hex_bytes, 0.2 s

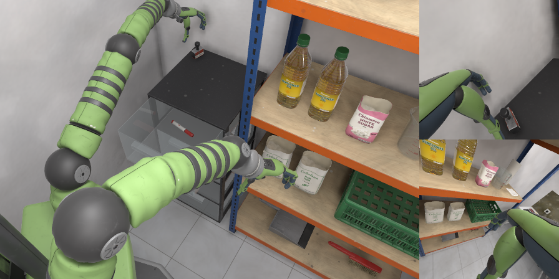R 151 864 499, 0 100 0, 97 0 24, 118, tips 15 -28 141, 23 110 144, 6 110 144. L -73 950 1342, 15 98 13, -73 20 -65, 92, tips 15 12 143, 23 -95 144, 6 -95 144. Camera 1956, 0 79 61, 100 0 0

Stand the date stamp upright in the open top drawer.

80080080080080080000080080080080080080080080080084881F8748008008004047FE7CE81380081D8007FF811800
